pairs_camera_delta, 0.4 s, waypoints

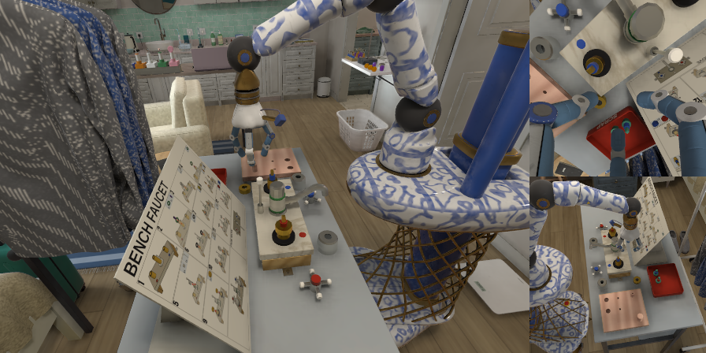R -33 -59 715, 5 83 55, -88 30 -36, 51, tips 0 -34 147, 29 16 146, -29 17 146. Base. Camera 536, -4 -83 -56

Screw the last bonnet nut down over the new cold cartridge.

position x=-25 y=+13 z=+89 rotation rx=-2.3 ry=-36.9 rz=-24.5 grip=+1 thumb thumb_x=+0 thumb_y=+0 thumb_z=+0 index index_x=+0 index_y=+0 index_z=+0 middle middle_x=+0 middle_y=+0 middle_z=+0 | base forward=+0 left=+0 turn_left=+0.0
